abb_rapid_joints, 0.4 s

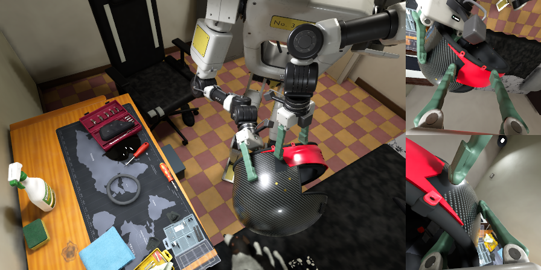R joints 33 10 -46 115 29 -33 138, 625 -29 320, 94 33 -8, 29 -68 67, 28. L joints 146 -5 -113 92 -79 27 -133, 523 50 390, 11 23 -97, -74 67 8, 88. Torso joints 504. Camera 1027 -121 1022, -59 -13 -80, -28 96 4
T_ROB_R: MoveAbsJ [33.1,9.9,-45.8,115.3,28.8,-33.5,138.4], vmax, fine, tool0;
T_ROB_R: g_MoveTo 27.8;
T_ROB_L: MoveAbsJ [146.1,-4.5,-113.1,91.9,-78.6,26.6,-133.2], vmax, fine, tool0;
T_ROB_L: g_MoveTo 88.2;
Set_torso [503.7];

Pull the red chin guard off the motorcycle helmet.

T_ROB_R: MoveAbsJ [32.8,9.8,-45.6,115.5,28.5,-32.9,140.0], vmax, fine, tool0;
T_ROB_R: g_MoveTo 0.0;
T_ROB_L: MoveAbsJ [146.1,-4.5,-113.1,92.1,-78.6,26.5,-133.0], vmax, fine, tool0;
